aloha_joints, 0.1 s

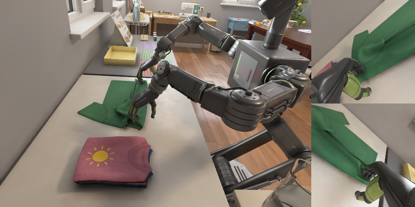R joints 112 43 -118 103 -103 60 -115, 529 -188 28, -14 0 -99, 99 0 -14, 52, tips 15 14 124, 21 80 126, 4 80 126, -13 80 122, -28 83 109. L joints 93 40 -92 98 -113 76 -119, 545 154 28, -15 1 -99, -99 0 15, 51, tips 15 -14 125, 21 -80 126, 4 -80 125, -12 -81 122, -28 -83 109. Torso joints 302. Base. Camera 558 815 495, -7 -85 -52, -100 4 7
[1.621, 0.690, -1.599, 1.705, -1.965, 1.319, -2.078, 0.54, 0.015, -0.014, 0.125, 0.021, -0.080, 0.126, 0.004, -0.080, 0.125, -0.012, -0.081, 0.122, -0.028, -0.083, 0.109, 1.960, 0.748, -2.059, 1.796, -1.806, 1.044, -2.009, 0.54, 0.015, 0.014, 0.124, 0.021, 0.080, 0.126, 0.004, 0.080, 0.126, -0.013, 0.080, 0.122, -0.028, 0.083, 0.109, 0.302, 0.000, 0.000, 0.000]

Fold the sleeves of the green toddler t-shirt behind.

[1.618, 0.691, -1.600, 1.707, -1.968, 1.317, -2.076, 0.54, 0.015, -0.014, 0.125, 0.021, -0.080, 0.126, 0.004, -0.080, 0.125, -0.012, -0.081, 0.122, -0.028, -0.083, 0.109, 1.958, 0.749, -2.059, 1.796, -1.809, 1.042, -2.009, 0.54, 0.015, 0.014, 0.124, 0.021, 0.080, 0.126, 0.004, 0.080, 0.126, -0.013, 0.081, 0.122, -0.028, 0.083, 0.109, 0.302, 0.000, 0.000, 0.000]
